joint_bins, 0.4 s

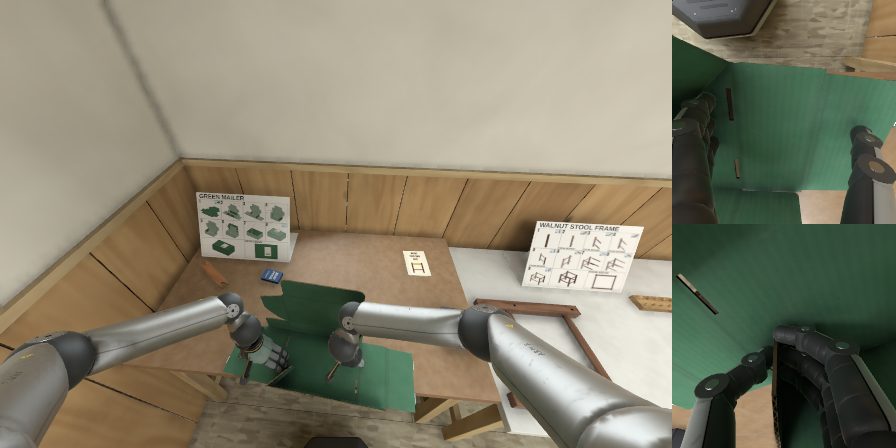R joints 47 13 -96 80 -64 -51 94, 415 -44 802, 20 -12 -97, 56 83 2, 0, tips 0 -15 145, 23 0 142, 0 1 145, -23 1 146. L joints 42 43 -83 90 -60 -34 26, 401 240 807, 1 2 -100, 17 98 2, 126, tips 0 76 145, 23 -71 148, 0 -74 147, -23 -73 147. Torso joints 929. Base. Head 0 43. Camera 137 3 1661, 73 0 -68, 0 -100 0

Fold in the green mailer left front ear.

128 128 128 128 128 128 128 0 128 128 128 128 128 128 128 128 128 128 128 128 125 120 127 130 125 121 137 255 128 128 128 128 127 128 128 128 128 128 128 128 128 128 128 128 128 128
